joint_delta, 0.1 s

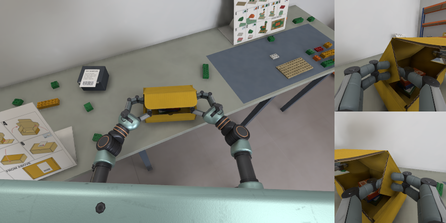R joints -8 3 89 107 -44 -21, 536 -101 118, 74 67 4, 66 -74 9, 5, tips 0 -13 132, 12 9 132, -12 8 131. L joints -18 -2 97 110 -32 -30, 511 112 116, 87 -49 4, -48 -87 -9, 5, tips 0 14 131, 12 -9 132, -12 -7 130. Torso joints 702. Base. Head 2 60. Camera 118 2 707, 50 2 -87, 3 -100 0

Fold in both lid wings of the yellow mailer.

R502500497499497495495t500501498i500499500m500499500 L504500497497495496495t500493495i500505499m500502501 B500500500
